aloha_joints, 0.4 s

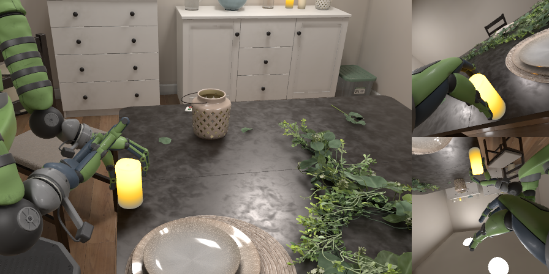R joints 39 27 -18 102 65 107 77, 518 -478 1116, 69 54 49, -23 80 -55, 35, tips 16 5 146, 15 77 144, 6 34 81. L joints -66 66 -12 101 -89 49 143, 523 -221 842, 33 5 -94, -93 -14 -33, 73, tips 14 5 146, 23 -83 145, 5 -83 145. Torso joints 453. Camera 549 -1157 1450, 17 87 -47, 98 -18 3
[-1.145, 1.155, -0.216, 1.766, -1.561, 0.855, 2.492, 0.62, 0.014, 0.005, 0.146, 0.023, -0.083, 0.145, 0.005, -0.083, 0.145, 0.683, 0.463, -0.310, 1.784, 1.130, 1.871, 1.339, 0.29, 0.016, 0.005, 0.146, 0.015, 0.077, 0.144, 0.006, 0.034, 0.081, 0.453]

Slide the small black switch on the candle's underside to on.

[-1.182, 1.146, -0.247, 1.786, -1.598, 0.900, 2.533, 0.97, 0.015, 0.028, 0.140, 0.023, -0.106, 0.143, 0.006, -0.106, 0.143, 0.683, 0.463, -0.310, 1.784, 1.130, 1.870, 1.339, 0.30, 0.015, 0.006, 0.146, 0.015, 0.076, 0.144, 0.006, 0.034, 0.081, 0.453]
